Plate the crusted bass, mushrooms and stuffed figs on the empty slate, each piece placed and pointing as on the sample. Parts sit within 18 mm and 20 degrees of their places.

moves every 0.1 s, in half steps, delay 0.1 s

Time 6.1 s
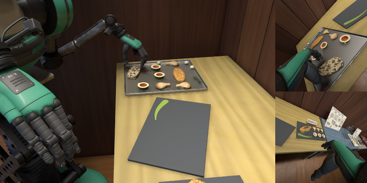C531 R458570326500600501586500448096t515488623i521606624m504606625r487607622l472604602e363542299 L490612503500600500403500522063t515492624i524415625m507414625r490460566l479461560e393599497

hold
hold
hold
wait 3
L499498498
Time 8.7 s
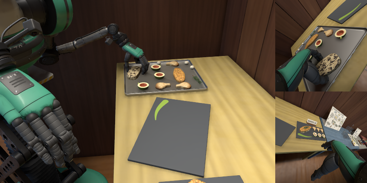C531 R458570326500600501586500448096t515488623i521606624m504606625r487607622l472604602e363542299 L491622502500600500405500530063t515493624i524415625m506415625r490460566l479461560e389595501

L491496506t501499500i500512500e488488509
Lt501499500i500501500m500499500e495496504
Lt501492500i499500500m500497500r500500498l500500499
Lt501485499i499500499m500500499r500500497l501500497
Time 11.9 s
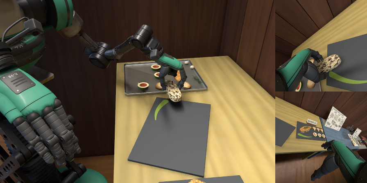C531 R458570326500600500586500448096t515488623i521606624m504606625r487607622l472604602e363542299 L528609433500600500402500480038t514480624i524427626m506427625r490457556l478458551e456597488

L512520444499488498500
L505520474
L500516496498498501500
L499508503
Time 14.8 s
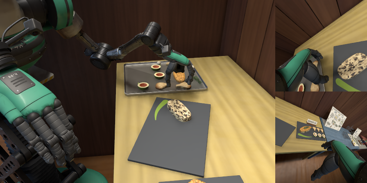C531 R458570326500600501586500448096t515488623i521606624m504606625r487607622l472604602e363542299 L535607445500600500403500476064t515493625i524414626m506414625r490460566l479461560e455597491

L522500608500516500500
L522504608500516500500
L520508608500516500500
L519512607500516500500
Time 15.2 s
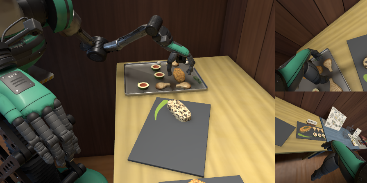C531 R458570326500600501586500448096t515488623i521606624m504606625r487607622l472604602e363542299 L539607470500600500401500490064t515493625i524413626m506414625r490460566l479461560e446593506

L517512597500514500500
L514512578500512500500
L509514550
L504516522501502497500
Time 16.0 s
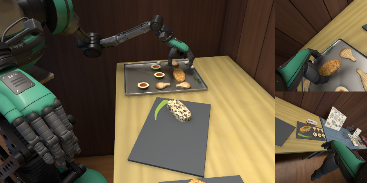C531 R458570326500600501586500448096t515488623i521606624m504606625r487607622l472604602e363542299 L542612489500600500400500500064t515493625i524413626m506414625r490460566l479461560e441592511

hold
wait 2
L499500498
hold
hold
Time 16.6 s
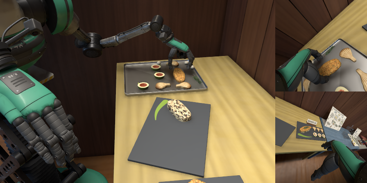C531 R458570326500600501586500448096t515488623i521606624m504606625r487607622l472604602e363542299 L542612489500600500400500500064t515493625i524413626m506414625r490460566l479461560e441592511

L500502500
L499520498
L496538495t500498500i500502500m500503500
L497542497t500492500i500507500m500508500
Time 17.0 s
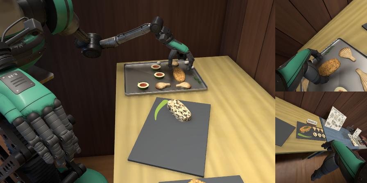C531 R458570326500600501586500448096t515488623i521606624m504606625r487607622l472604602e363542299 L542615489500600500400500500064t515493625i524413626m506414625r490460566l479461560e441592510

L499534498t500489500i500511500m500512500
L500520500t500494500i500507500m500503500
Lt500496500i500501500m500502500l500500499
Lt500492499i499501499m500503499r500500497l500500498
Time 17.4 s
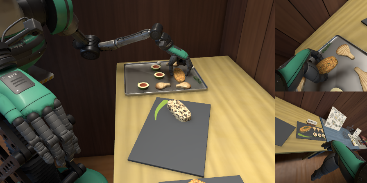C531 R458570326500600501586500448096t515488623i521606624m504606625r487607622l472604602e363542299 L542620489500600500400500500049t515486625i524422626m506421625r490460566l479461560e439594509

Lt500489498i499503499m500506498l501500497
L500498500m500505499r500500497
L500478500t501489499i500506500m500507499r500500497l501499497
L499454498500502500500r500500497
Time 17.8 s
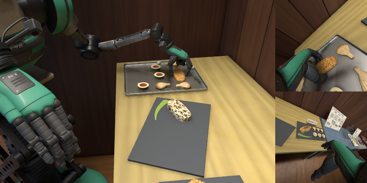C531 R458570326500600501586500448096t515488623i521606624m504606625r487607622l472604602e363542299 L542620489500600500400500500046t515483624i523422625m506422625r490460562l479461556e439593510

L497434488500514500500m500508499r500500497l500500498
L496428474500530500500t500489499m500507499r500500497l500500498
L494448459500548500500
L493476451500558500500t500488498r499499498l500499498
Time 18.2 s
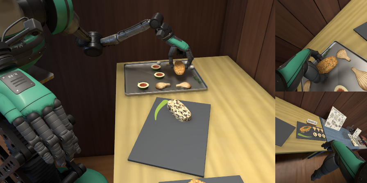C531 R458570326500600501586500448096t515488623i521606624m504606625r487607622l472604602e363542299 L541608485500600500401500514046t515484625i524424626m506423625r491460559l479460554e442591512

L491494445498564501500
L490498444498566501500
L490500444498566501500r500499499l500499499
L493500445500564500500
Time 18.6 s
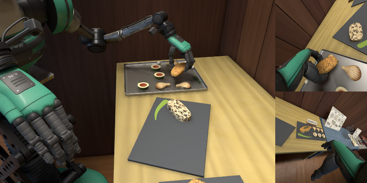C531 R458570326500600501586500448096t515488623i521606624m504606625r487607622l472604602e363542299 L540606474500600500417500556045t515484624i524423626m506423625r490459557l479459552e446587513

L492500443500564500500
L490498444498564501500r500499499l500499499
L490498444498566501500
L490500444497566499500
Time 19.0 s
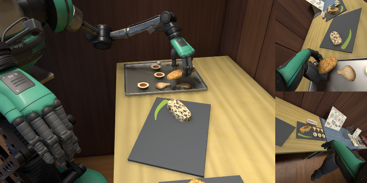C531 R458570326500600500586500448096t515488623i521606624m504606625r487607622l472604602e363542299 L538606460500600501456499590045t515484624i524423626m506423625r490458556l478458551e456582512

L492500443497564499500
L492498443498564501500
L493496445500564500500
L490498444500564500500
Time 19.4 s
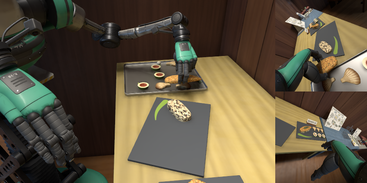C531 R458570326500600500586500448096t515488623i521606624m504606625r487607622l472604602e363542299 L537606450500600500495500600045t515484624i524423626m506423625r490458556l478458551e464579506

L490500444500564500500
L490498444500564500500
L492498443500564500500
L492498443500564500500e546470436
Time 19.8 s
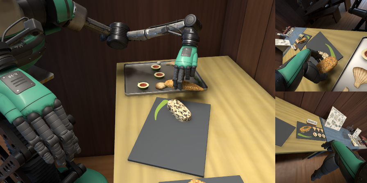C531 R458570326500600500586500448096t515488623i521606624m504606625r487607622l472604602e363542299 L535607437500600500546500589045t515484624i524423626m506423625r490458556l478458551e477576491

L490498444500564500500e544456443
L491498445500564500500e540448445
L491498445498564501500e536450434
L492502447500562500500e528456426
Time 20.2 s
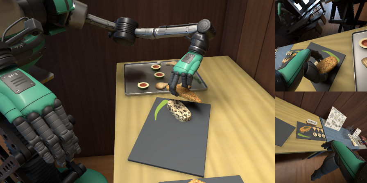C531 R458570326500600500586500448096t515488623i521606624m504606625r487607622l472604602e363542299 L533607427500600501577500563045t515484624i524423626m506423625r490458556l478458551e484568482

L494502453500554500500e517462431
L496502463499542498500e511474442
L496508480499524498500e504490466
L497514493e501500487
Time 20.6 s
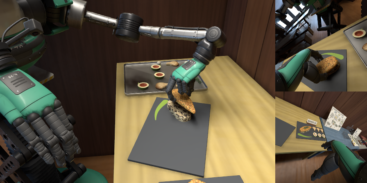C531 R458570326500600501586500448096t515488623i521606624m504606625r487607622l472604602e363542299 L532608418500600500595500533045t515484624i524423626m506423625r490458556l478458551e489561468

hold
hold
hold
Lt502489498r500499500
L500502500
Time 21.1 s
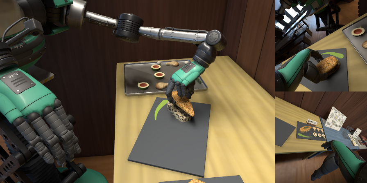C531 R458570326500600501586500448096t515488623i521606624m504606625r487607622l472604602e363542299 L532609417500600500595500531045t515484624i524423626m506423625r490458556l478458551e489561466

L501516502
L500532500500502500500t500491499i500503499m500505498
L498532501t500497500i500501500m500502500
L499522498t500501500i500499500m500499500
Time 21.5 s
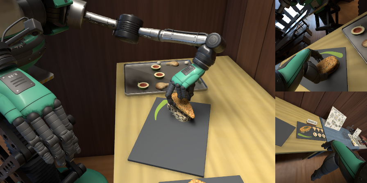C531 R458570326500600501586500448096t515488623i521606624m504606625r487607622l472604602e363542299 L532613417500600500595500531045t516484624i524423625m506424625r490457556l478458551e488562465

L500510500t500501500i500499500m500498500
L500500500t500501500i500498500m500498500
L501486502t500502500i500498500m500498500
L501472504500498500500t499505500i500494500m500495500r500501501l500501501
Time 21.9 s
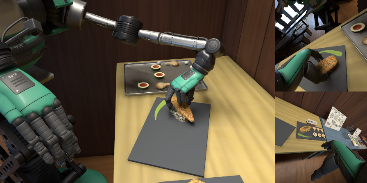C531 R458570326500600501586500448096t515488623i521606624m504606625r487607622l472604602e363542299 L532616417500600500595500531050t516486624i524421625m506421625r490457556l478458551e488562465

L504464511500484500500t499505500i500494500m500494500r500500503
L507468519500472500500r500501504l500501504
L507480517501478502500l501502506
Lr500503504
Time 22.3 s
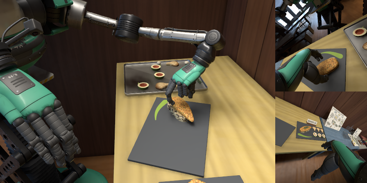C531 R458570326500600501586500448096t515488623i521606624m504606625r487607622l472604602e363542299 L533610419501600500592499540061t515491624i524415625m506415625r490458559l478459553e488562469

L500498500500498500500r500502504l500500503
L499500498r500502503l500500502
Lr500500502
Lr500500502
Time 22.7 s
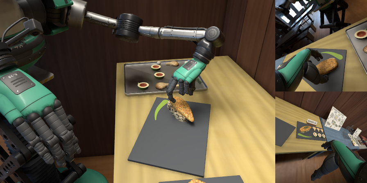C531 R458570326500600501586500448096t515488623i521606624m504606625r487607622l472604602e363542299 L534609420500600500590500544061t515492624i524415625m506415625r490461564l478460559e488562470

Ll501500501
Lm500501500
Lt500505501i498494501m499512496
Lt500512500i495486500m499530481
Lt500517499i494483498m499535463
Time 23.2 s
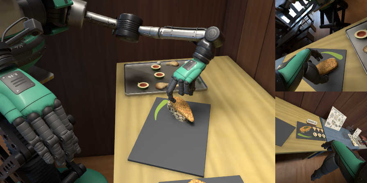C531 R458570326500600501586500448096t515488623i521606624m504606625r487607622l472604602e363542299 L534609420500600500590500544062t515493625i524413626m506419624r490460565l479461559e488562470

Lt500515498i494487497m501526461
Li498493498m500509473
Li498498499m501503489
Lm500501494
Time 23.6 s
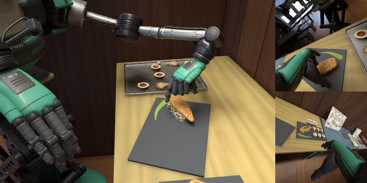C531 R458570326500600501586500448096t515488623i521606624m504606625r487607622l472604602e363542299 L534609420500600500590500544071t515511623i517395624m506456581r490460566l479461559e488562470

hold
L501498502500498500500t500492501i499510502m500500497
L504498509500486500500t500486502i499516501
L508496520498470501500t500486500i500517494
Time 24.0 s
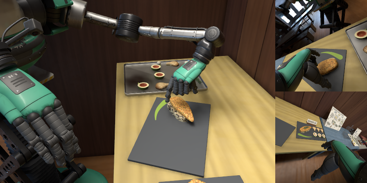C531 R458570326500600501586500448096t515488623i521606624m504606625r487607622l472604602e363542299 L534609420500600500590500544068t515510624i515398624m506457575r490460566l479461559e488562470

L516494535498452501500t500488494i500514487
L520494544500440500500t500489487i501511484
L520494546500434500500t500489484i501510490
L520496546500434500500t501491488i502510496
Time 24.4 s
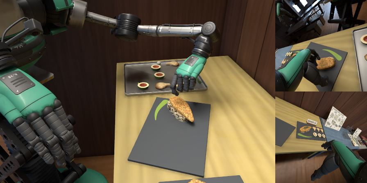C531 R458570326500600501586500448096t515488623i521606624m504606625r487607622l472604602e363542299 L537608427500600500568500573035t516489615i516422609m506456574r490460566l479461559e485565485

L522498545500434500500t501488494i501507499e474498580
L522500545500434500500t501490498i500505500
L521498548497434499500t500496499i500504500
L521498548497434499500
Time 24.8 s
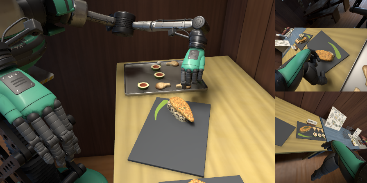C531 R458570326500600501586500448096t515488623i521606624m504606625r487607622l472604602e363542299 L541607436500600501532499595019t517477607i517430608m506456574r490460566l479461559e480564497

L521500548500434500500t500501500
L522500545500434500500t501498500
L522500545500434500500t501497500
L520500546500434500500t500499500i500502500
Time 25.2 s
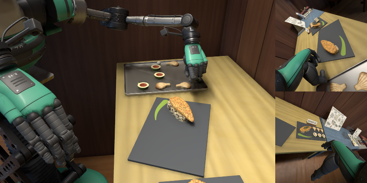C531 R458570326500600501586500448096t515488623i521606624m504606625r487607622l472604602e363542299 L546607446500600500480500598016t517475606i517433608m506456574r490460566l479461559e471559513

L520500546500434500500t500498499i501504498m500500499r500499499l500500499
L521500548499434498500t500499500i500501500m500500501r500499500l500501500
L520500546499432498500t500499500i500499500m500500501r500500501
L520500546500432500500l500500501
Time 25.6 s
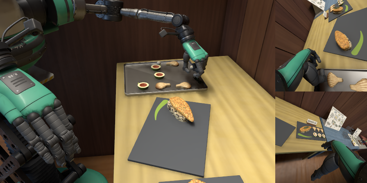C531 R458570326500600501586500448096t515488623i521606624m504606625r487607622l472604602e363542299 L550607456500600500437500578013t517473606i518435607m506457574r490460565l479461559e466550522

L522502545500434500500
L522502545500434500500
L522504545500434500500
L520506546500432500500
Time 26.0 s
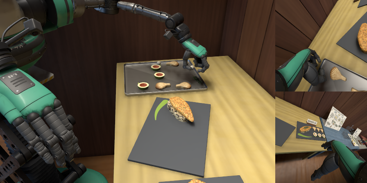C531 R458570326500600501586500448096t515488623i521606624m504606625r487607622l472604602e363542299 L554608464500600500411500546013t517473606i518434607m506457574r490460566l479461560e465545524

L520512546500432500500
L520516544502434499500
L519520536502444499500
L513522527500458500500
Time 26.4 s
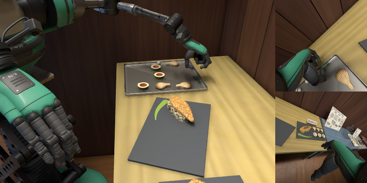C531 R458570326500600501586500448096t515488623i521606624m504606625r487607622l472604602e363542299 L559610474500600500400500495013t517473606i518434607m506457574r490460566l479461560e466549522

L506522515501476502500
L502520506
L500512500
hold
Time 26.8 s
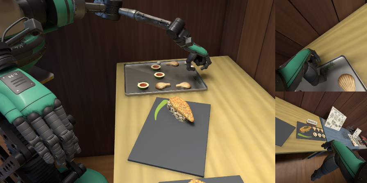C531 R458570326500600501586500448096t515488623i521606624m504606625r487607622l472604602e363542299 L560614477500600500402500480013t517473606i518434607m506457574r490460566l479461560e466553521

hold
L498504501
L495524498
L491546495
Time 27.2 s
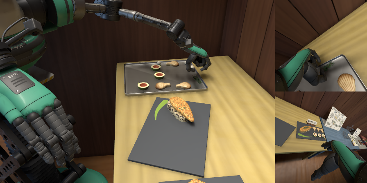C531 R458570326500600501586500448096t515488623i521606624m504606625r487607622l472604602e363542299 L560615477500600500402500480013t517473606i518434607m506457574r490460566l479461560e466553521

L491548495
L493536499
L494522500
L493514499499502498500t500498500i500502500
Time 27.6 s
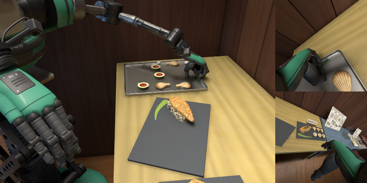C531 R458570326500600501586500448096t515488623i521606624m504606625r487607622l472604602e363542299 L558624477499600500402499480013t517473606i518434607m506457574r490460566l479461560e466556520

L493508499t500492500i500504500
L493510499t500490500
L496510500t500497500i500504500
L497512499t500502500i500505500
